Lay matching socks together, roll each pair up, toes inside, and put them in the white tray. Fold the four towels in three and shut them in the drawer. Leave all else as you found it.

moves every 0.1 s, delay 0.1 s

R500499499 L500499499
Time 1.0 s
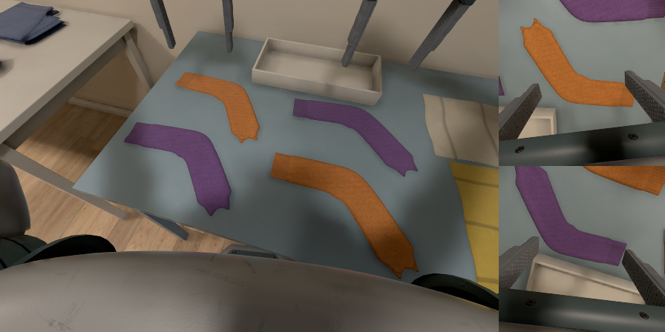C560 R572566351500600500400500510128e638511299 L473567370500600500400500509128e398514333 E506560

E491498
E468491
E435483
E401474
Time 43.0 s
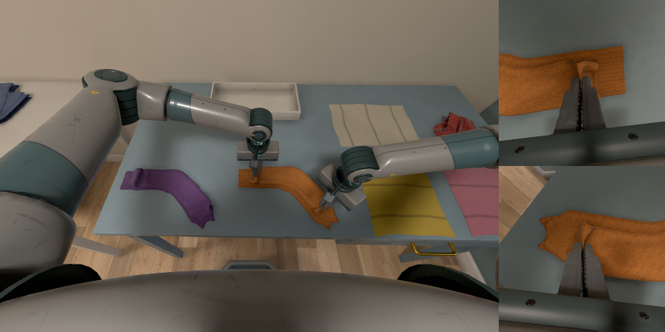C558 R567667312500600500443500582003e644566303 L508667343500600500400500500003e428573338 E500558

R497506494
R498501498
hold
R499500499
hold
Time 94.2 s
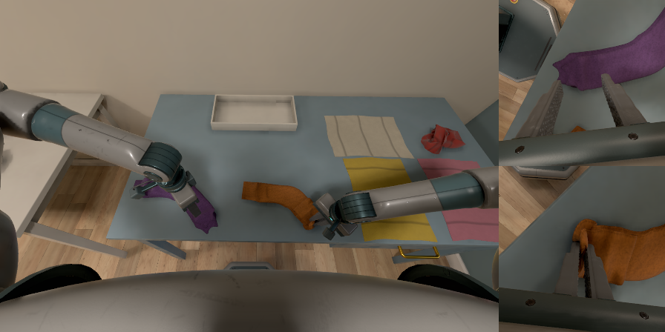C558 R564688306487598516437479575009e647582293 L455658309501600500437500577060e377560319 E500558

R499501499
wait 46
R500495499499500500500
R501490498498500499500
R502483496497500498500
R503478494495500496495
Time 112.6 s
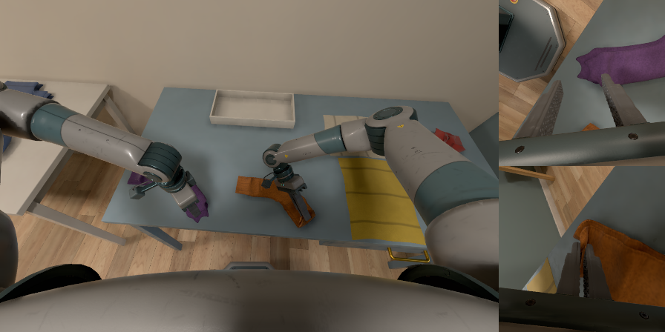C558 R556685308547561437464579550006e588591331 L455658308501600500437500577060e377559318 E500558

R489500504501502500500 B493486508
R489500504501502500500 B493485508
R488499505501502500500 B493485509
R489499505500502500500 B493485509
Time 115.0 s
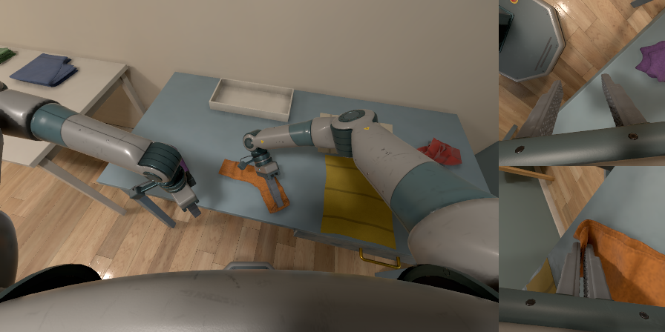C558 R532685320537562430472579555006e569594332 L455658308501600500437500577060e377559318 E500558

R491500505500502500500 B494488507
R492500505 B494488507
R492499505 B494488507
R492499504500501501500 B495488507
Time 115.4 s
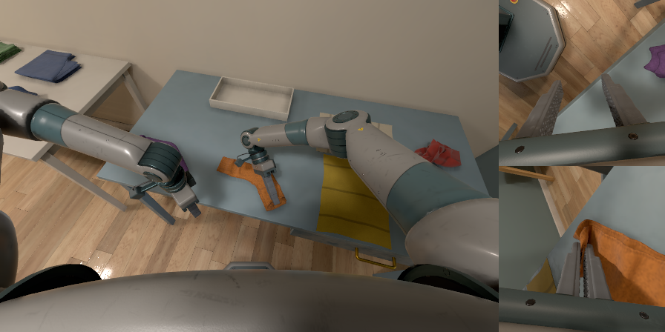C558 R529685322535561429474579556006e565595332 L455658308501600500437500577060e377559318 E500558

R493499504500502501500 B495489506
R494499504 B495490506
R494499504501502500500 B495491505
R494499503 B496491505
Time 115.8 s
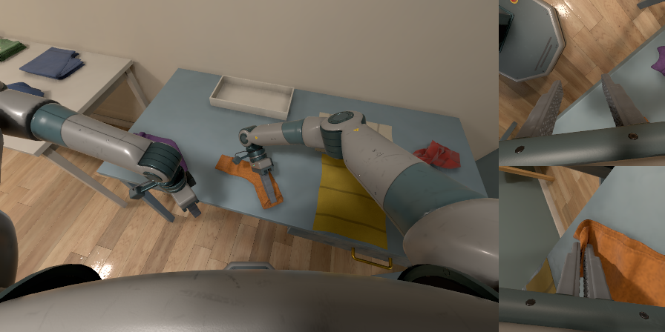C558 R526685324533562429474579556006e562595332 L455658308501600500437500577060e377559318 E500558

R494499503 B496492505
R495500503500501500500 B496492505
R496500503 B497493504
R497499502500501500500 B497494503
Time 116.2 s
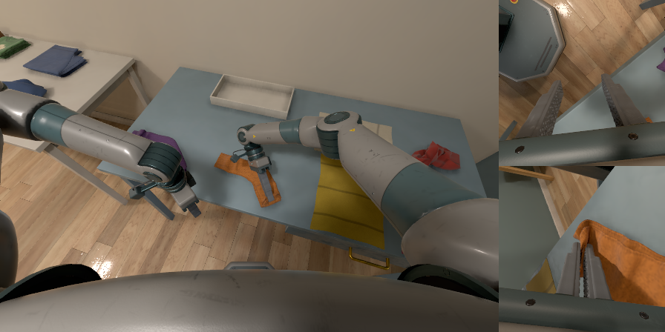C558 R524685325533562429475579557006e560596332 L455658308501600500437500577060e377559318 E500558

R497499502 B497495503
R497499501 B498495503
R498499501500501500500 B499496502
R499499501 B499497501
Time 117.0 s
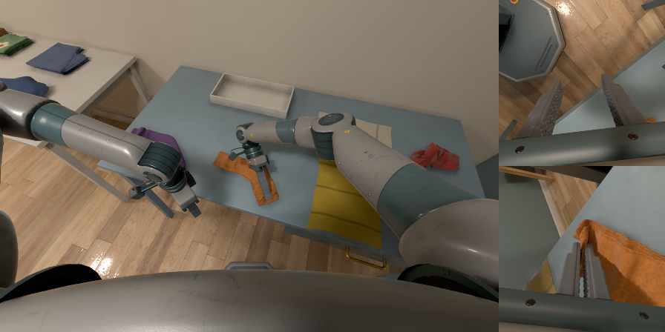C558 R522685327531561428476579557006e556596331 L455658308501600500436500577060e377559318 E500558

hold
hold
hold
hold
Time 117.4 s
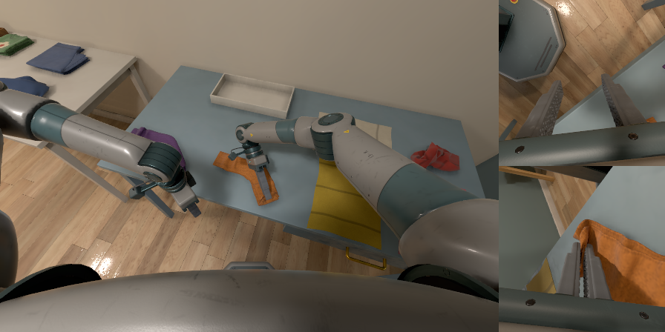C558 R522685327532561428476579557006e556596331 L455658308501600500436500577060e377559318 E500558

L506502503503502500500
R501498499 L512505508506504500497
R501497499 L521510515511506500500
R501496498 L527512520515508500500
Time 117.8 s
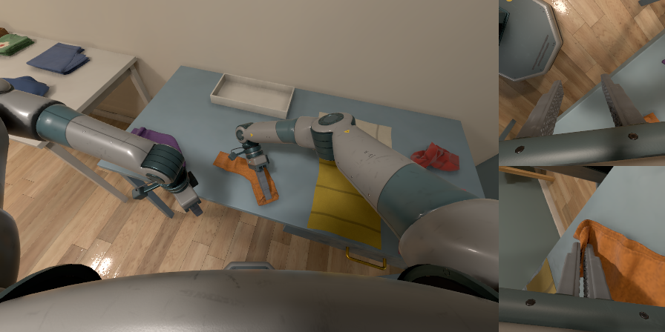C558 R522685327532561428476579557006e557596331 L458659310501600504439497579057e379560319 E500558

R501496498 L531514522518509500500
R501496498501500501500 L532513522519510500500
R501496498 L532513520519510500500
R501496498 L532511519519511500496e535525513
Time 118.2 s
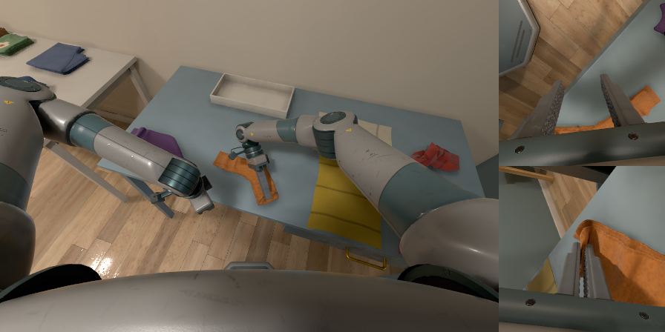C558 R522683327531562428476579557006e557595332 L467664318502597523447481583057e389568325 E500558

R501496498 L532511517519511500500e535525511
R501496499 L531510514519511500496e535525509
R501496499 L531508511519510499500e534526506
R500496499 L531507508518510500500
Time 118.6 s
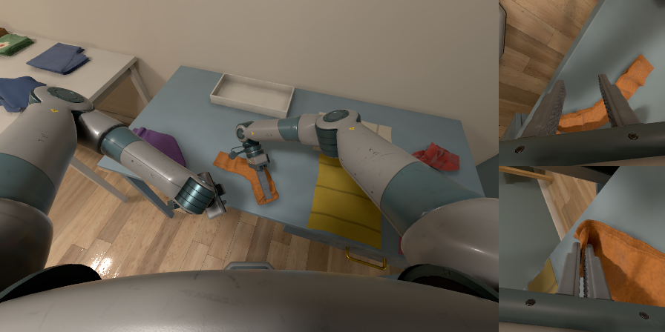C558 R522682326531562428476578557006e559594332 L477668324506590543458463583051e401577329 E500558

R500496499501500501500 L532506505518509500500
R500496499 L533505503518508502500
R501496499 L536505498518506503500
R501496499 L539504495517503504497e561535498
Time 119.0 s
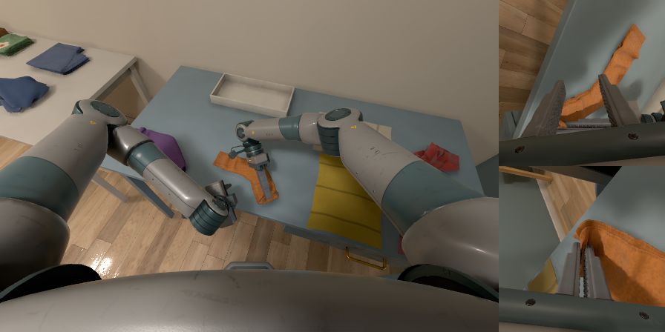C558 R521682326531563429475578558006e560594333 L487670326510580560467446577051e413587330 E500558

R501495500 L542503491516502505500e566534495
L540502490515501505500e562532491
R500497500501500500500 L529500492e533532485
L515500495506500502500e501533480
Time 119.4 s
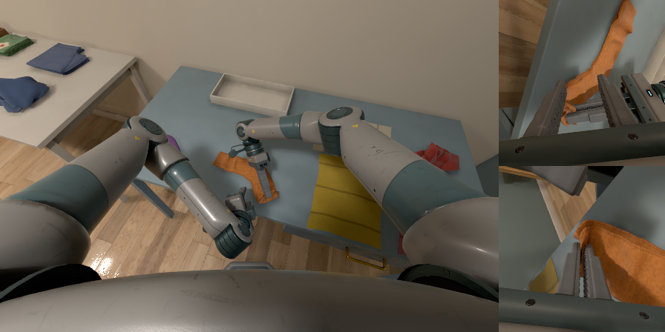C558 R521680327531563429475577558006e560593333 L502672323507567574472431566048e437602328 E500558

Le478533477
Le469534473
Le468533471
L500499499e470533468
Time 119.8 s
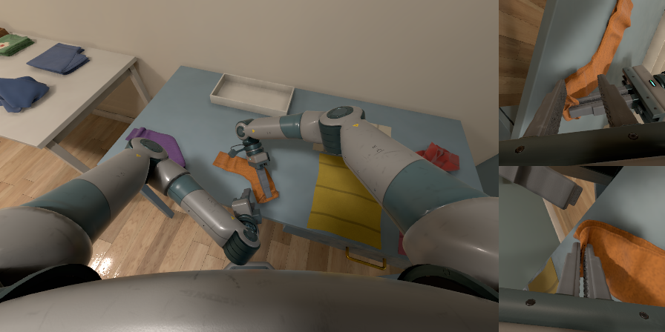C558 R521680327531564429475577559006e561593333 L503672323507566575472429565048e432610321 E500558

Le472532467
Le475531465
Le477530463
Le479530461
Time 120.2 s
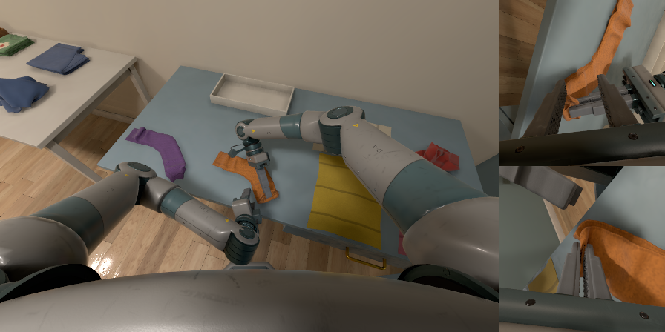C558 R521680327531564429475577559006e560593333 L503672323507566574473429565048e423621310 E500558

Le482529459
Le485528458
Le487527457
Le490526455
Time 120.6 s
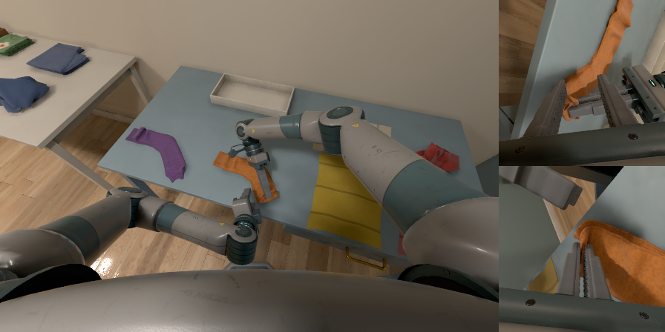C558 R521680327531564429475577559006e560593333 L503672323507566574473430565048e418631297 E500558

Le492525454
Le495524452
Le497523452
Le500521451
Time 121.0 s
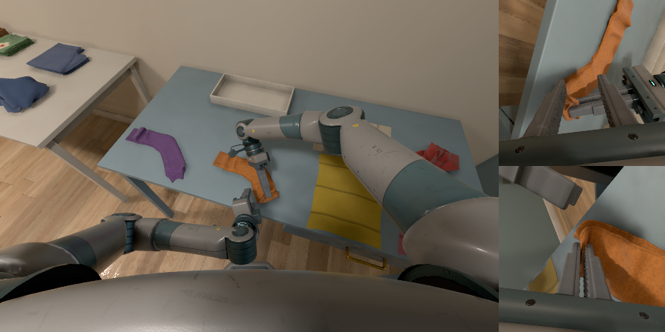C558 R521680327531564429475577559006e560593333 L503672323507566574473430565048e416640282 E500558

Le503520450
Le506518449
Le509517448
Le512515448
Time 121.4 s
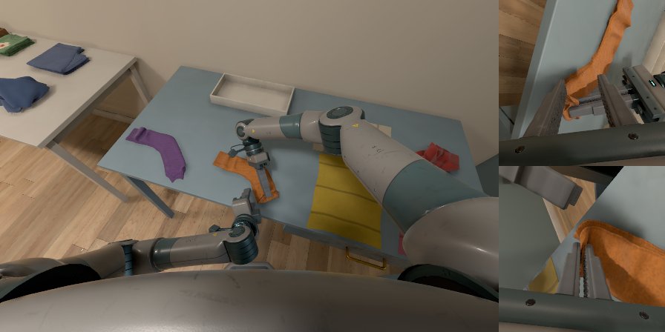C558 R521680327531564429475577559006e560593334 L503672323507566574473430565048e417647265 E500558

L501499499e515513449
R500498499 L510500497505500501500e520511458
R500497500 L522501494511501504500
L526504494516501505500
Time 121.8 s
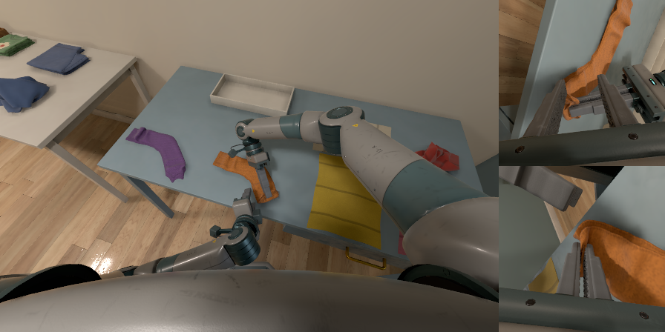C558 R521680327531564429475577559006e560593334 L504672323507565576473428564048e422652248 E500558

R500497500501500501500 L523507496517501506500
L514514507513501504500
L508519518
R500499499 L504519525
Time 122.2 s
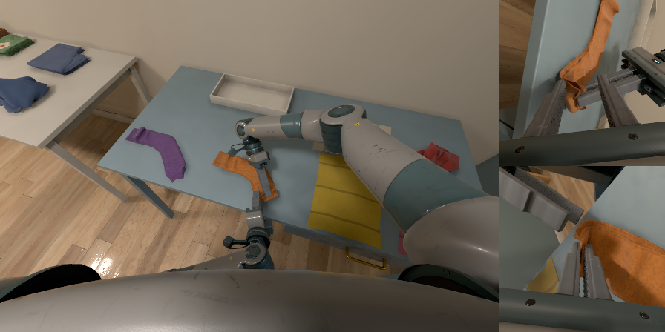C558 R521679328530564430475577559006e561592334 L511675324504551586479417551048e428653244 E500558

L502515524
L501509516
hold
hold
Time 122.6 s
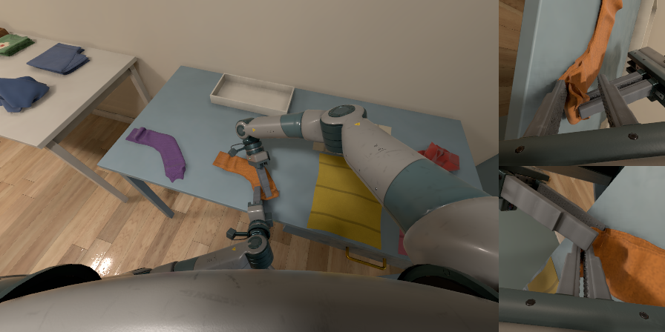C558 R521680327530564430475577559006e561592334 L512680331504550586479416550048e429653247 E500558

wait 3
L500500499
hold
L501500499
L501500499
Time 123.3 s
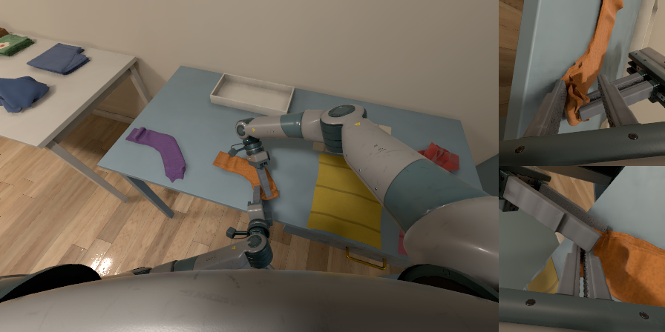C558 R521679327530564430475577559006e561592334 L512680331504550586479416550048e428653248 E500558

hold
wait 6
L500499499500498501500
L500499499499495503500
L501499500498492504500
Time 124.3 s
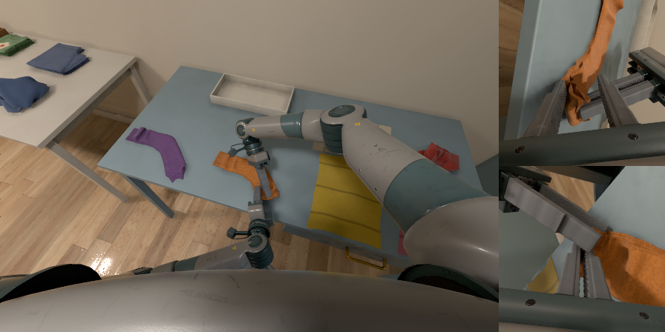C558 R521679327530564430475577559006e561592334 L512680331503551586479416550048e429653248 E500558

L501499500497490506497
L501500500497489507500e533502503
L500499499497488507496
L499499499498490506500
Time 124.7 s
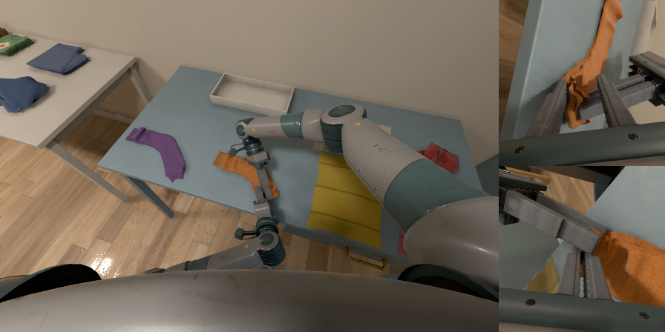C558 R521679328530564430475577559006e561592334 L512681331490553584479416550041e438654247 E500558

L500500498498492505492
L500501498
L501502497499497501491
L501503497500499500500
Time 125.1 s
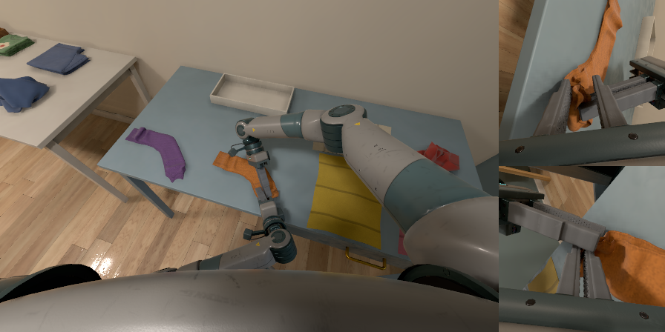C558 R521679328530564430475577559006e561592334 L512681331480554582479416550025e446654248 E500558

L501503496500500500495
L501504496
hold
L500502497
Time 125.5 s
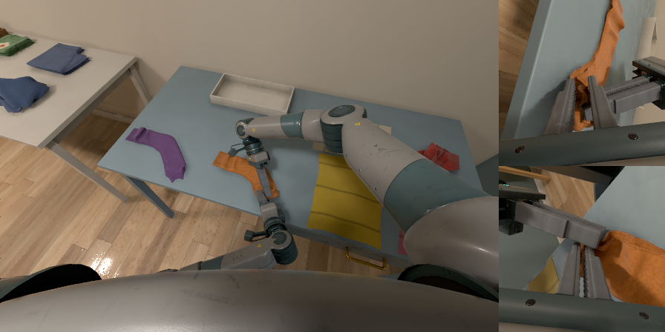C558 R521680327530564430475577559006e561592334 L512682330480554582479416550020e447654247 E500558

L500501498
hold
hold
hold
R500500500500500500508
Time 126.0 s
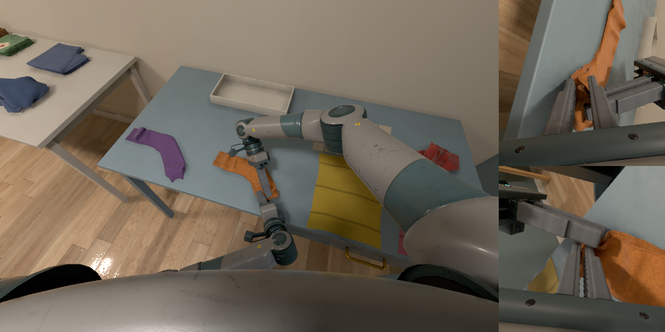C558 R521680327530564430474577559006e561592334 L512683330480554582479416550020e446654247 E500558

R500501500500500500510 L500500498500500500496
R499501500500500500506 L500501498
R499502500500500500505 L500501498501500500496
R499501501 L500501498
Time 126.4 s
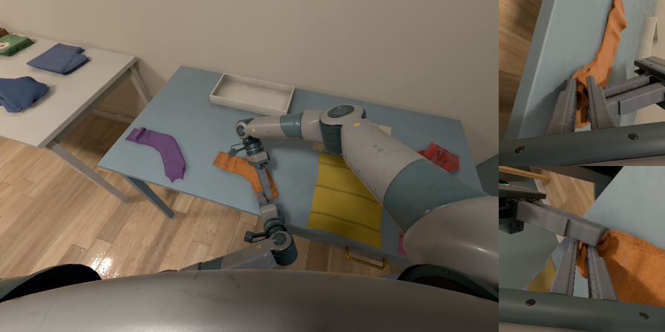C558 R521680328530564430475577559012e560592334 L512683330480554582479416550016e446654246 E500558

R498500502 L501501498501500499496
R497497505 L501501498
R495494507 L501501498500500499497
R495491510 L500500498500500500500
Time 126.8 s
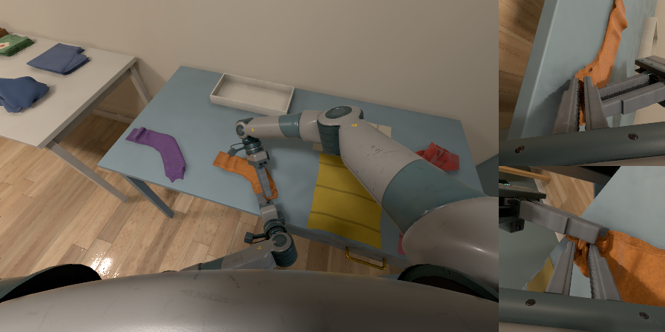C558 R521680329530564429475577559021e559592334 L513684329480554582478416550007e446654246 E500558

R494488511 L500500498
R495487512
R495486512 L500500499
R496488510 L500500499500500500490
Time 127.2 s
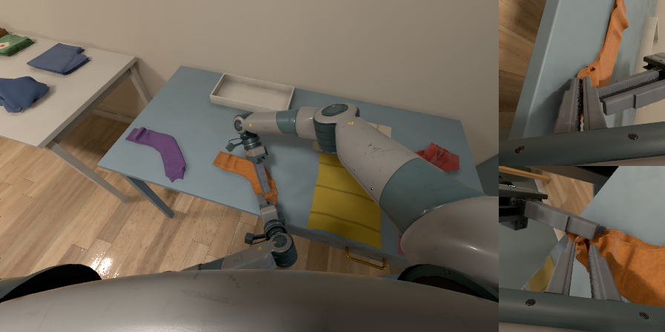C558 R519677332530564429474577559021e556591334 L513684329480554582478416550005e446654246 E500558

R496491507
R498494504
hold
hold
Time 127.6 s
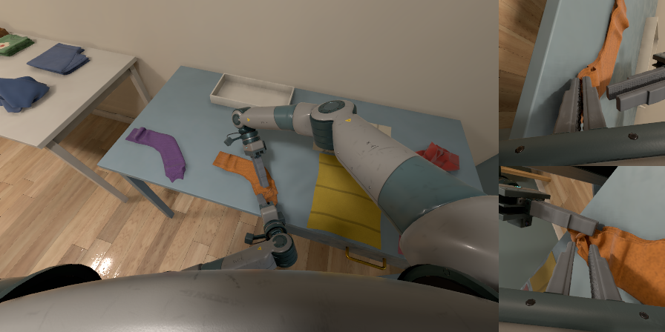C558 R517674336530564430474577559021e554589335 L513684329480554582478416550004e447654246 E500558

hold
R500501502500501500497
R500504505500501500491
R500507508
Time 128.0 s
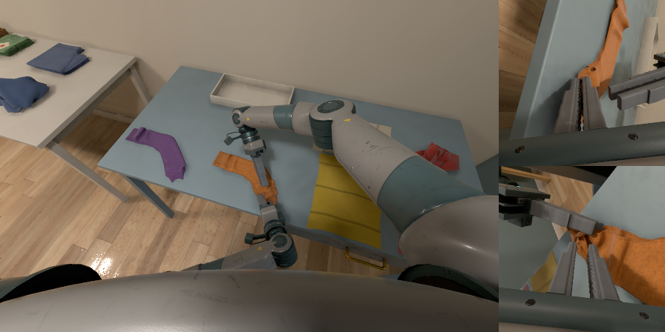C558 R517674337530564429475577559011e553589335 L513684329480554582478416550004e446654246 E500558

R500511510500500500496
R500514510
R500517508
R501518504
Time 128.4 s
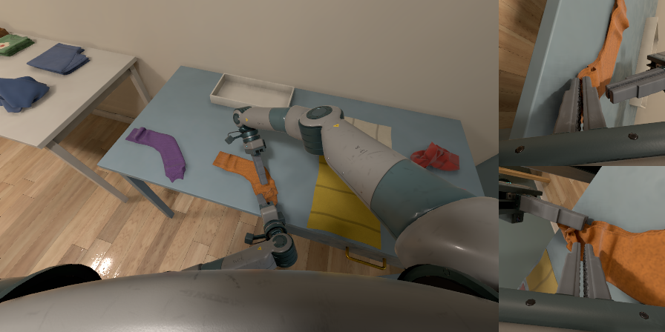C558 R517678340529564429475577559006e547592333 L513684329480554582478416550004e446654246 E500558

R502519501
R502516499
R501513498
R501507499
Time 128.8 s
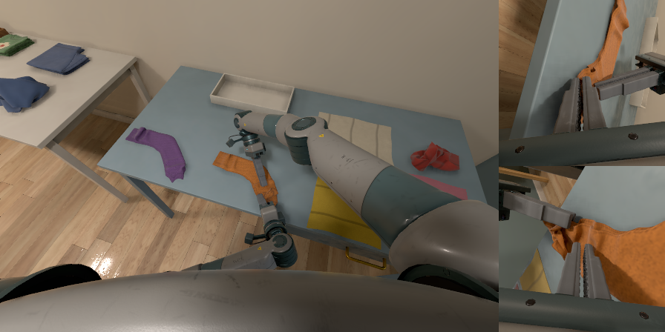C558 R518684341529564429475577559006e539597329 L513684329480554582478416550004e447654246 E500558

hold
hold
hold
hold
L499498500500500500510
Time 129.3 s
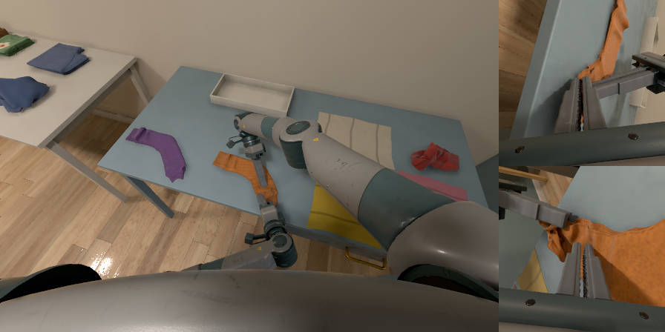C558 R518686341530564429475577559005e536598327 L513684329480554582478416550004e447654246 E500558

L499496501500500500516
L498493503
L498492504500500500513
L498492504
